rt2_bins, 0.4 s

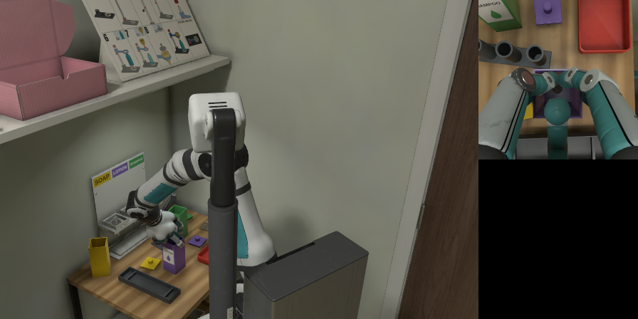R 541 9 911, 23 -52 -82, -81 37 -46, 29, tips 0 -12 147, 12 -4 147, 21 27 148, 12 -17 93, -33 -12 148. Camera -601 530 1802, 74 -51 -43, -56 -83 2

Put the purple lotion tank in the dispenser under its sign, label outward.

0 129 128 136 128 128 128 231 128 128 128 128 128 128 128 128 128 128 128 128 129 128 127
